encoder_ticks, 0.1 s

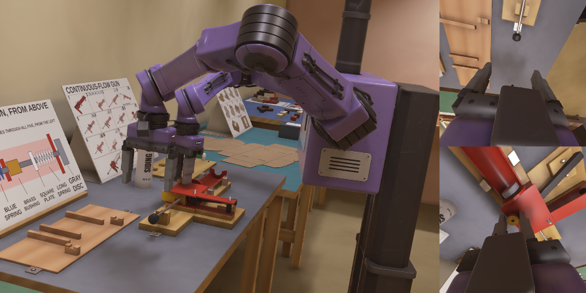R joints 99 37 72 113 -61 -91 -131, 429 -93 79, -1 0 -100, -80 60 0, 29. L joints 135 44 40 114 -43 -78 -29, 461 210 146, -1 -1 -100, -98 19 0, 87. Torso joints 770. Base. Camera 228 1367 492, 7 -98 -21, -99 -10 12
3173,2469,2869,3336,1353,1015,556,29,3581,2551,2509,3340,1556,1163,1723,87,770,0,0,2048

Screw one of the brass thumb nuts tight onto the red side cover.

3115,2485,2929,3340,1335,967,214,29,3580,2551,2509,3340,1555,1163,1723,87,770,0,0,2048
